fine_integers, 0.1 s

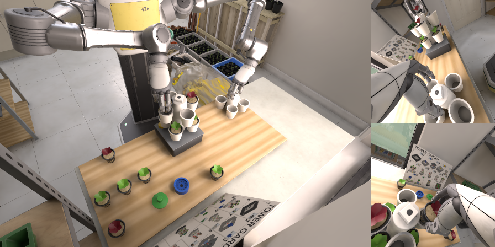R 569 -17 274, 0 0 -100, 95 -31 0, 39, tips 14 22 134, 26 78 135, 6 77 135, -11 47 60. L 469 392 128, 0 0 -100, -53 84 0, 75, tips 11 -5 134, 26 -96 135, 7 -97 136, -11 -43 71. Camera 1094 -166 795, -59 27 -76, 38 92 3
56929,-1711,27448,-25373,-18489,11,3936,1388,2185,13377,2596,7830,13521,643,7653,13546,-1095,4679,6016,46866,39188,12760,8739,-30140,-36,7508,1114,-527,13423,2615,-9622,13534,654,-9688,13564,-1080,-4333,7115

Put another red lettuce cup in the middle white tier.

56931,-1706,25658,-25339,-18482,-22,2464,1288,3285,13177,2454,7239,13438,640,7052,13319,-1094,4687,6019,46888,39121,12798,8742,-30142,-39,7533,1102,-558,13423,2613,-9639,13533,650,-9728,13565,-1078,-4333,7125
